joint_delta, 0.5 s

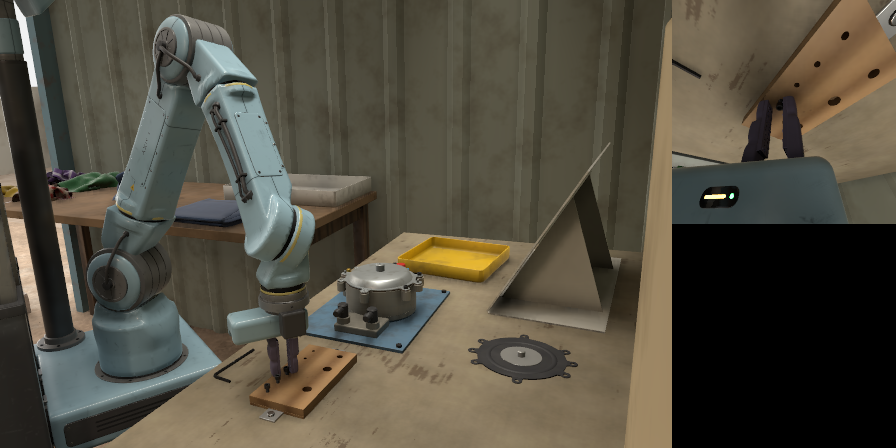R joints 45 21 -29 128 8 41 2, 195 -353 30, 0 0 -100, 99 -16 0, 14. Torso joints 389. Base. Camera -103 -985 405, 51 83 -24, 85 -53 -4

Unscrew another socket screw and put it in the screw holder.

R472475495486459539504500 B500500500
